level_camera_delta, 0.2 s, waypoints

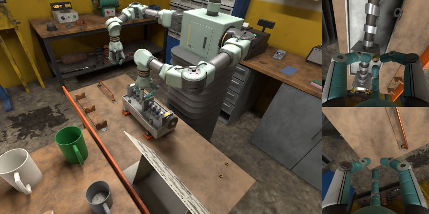R -276 580 1143, 0 100 0, -94 0 35, 27, tips 0 -22 147, 18 11 147, -19 10 147. L -61 604 773, 1 100 0, -16 0 -99, 22, tips 0 20 131, 16 -9 131, -16 -9 130. Base. Camera 780, 3 65 76, 100 -5 0

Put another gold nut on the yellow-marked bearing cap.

R500500500500500500501t500499500i501500500m500500500 L529458480500500500505t500502501i502499501m498499502 B500500500
